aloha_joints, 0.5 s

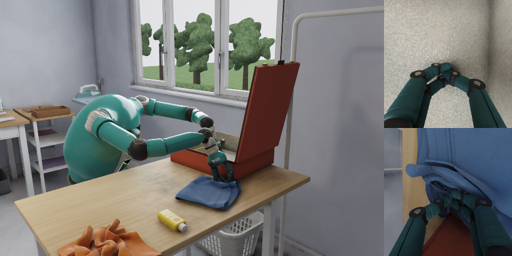R joints 93 51 -52 77 -127 79 48, 721 -214 29, 48 -7 -88, -88 6 -48, 0, tips 0 -3 144, 12 13 147, -12 11 150. L joints 103 37 -64 81 -113 76 -54, 634 -5 19, 32 -18 -93, -50 -87 0, 0, tips 0 -3 139, 12 -2 144, -12 9 138. Torso joints 357. Base. Camera 951 -1544 624, -28 93 -25, 96 28 -1
[1.798, 0.652, -1.113, 1.415, -1.979, 1.335, -0.946, 0.00, 0.000, -0.003, 0.139, 0.012, -0.002, 0.144, -0.012, 0.009, 0.138, 1.626, 0.889, -0.901, 1.342, -2.216, 1.375, 0.841, 0.00, 0.000, -0.003, 0.144, 0.012, 0.013, 0.147, -0.012, 0.011, 0.150, 0.357, 0.000, 0.000, 0.000]

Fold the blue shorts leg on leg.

[1.775, 0.641, -1.133, 1.392, -1.994, 1.319, -0.952, 0.00, 0.000, -0.019, 0.130, 0.012, 0.013, 0.136, -0.012, 0.015, 0.137, 1.666, 0.832, -0.908, 1.293, -2.240, 1.520, 1.047, 0.00, 0.000, 0.021, 0.128, 0.012, -0.006, 0.137, -0.012, -0.018, 0.134, 0.356, 0.000, 0.000, 0.000]
